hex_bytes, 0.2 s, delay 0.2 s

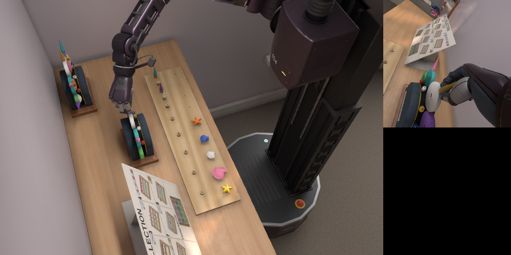R -197 974 696, 0 100 -3, -20 -3 -98, 6, tips 12 28 104, 21 48 106, 5 45 105, -8 35 50, -18 33 46. Base. Camera 1215, 0 84 54, 100 0 0

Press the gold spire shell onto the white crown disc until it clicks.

8027F8859800800800FFF8018167F48008008008008008008008067F3800800800800800800
